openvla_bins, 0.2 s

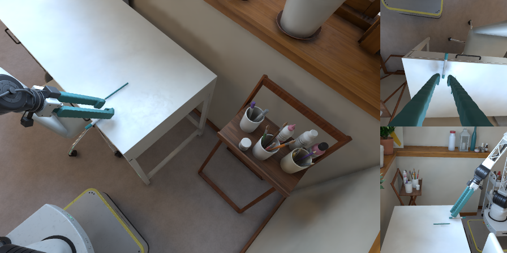R -369 -77 912, 23 -1 97, -70 -70 16, 34. Camera 873, 5 -42 -91

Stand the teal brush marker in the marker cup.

106 152 117 138 117 135 46
